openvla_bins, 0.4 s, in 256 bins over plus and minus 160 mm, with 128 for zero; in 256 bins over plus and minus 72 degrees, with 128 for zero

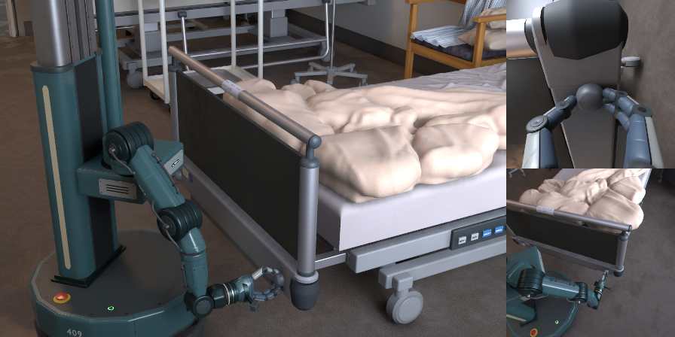R 61 307 1918, 90 -18 40, -1 90 43, 33, tips 0 -25 121, 10 22 123, -10 23 123. Camera 1391, 0 -91 -41

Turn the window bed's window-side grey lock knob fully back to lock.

139 125 133 131 128 129 45 128 128 128 128 128 128 128 128 128
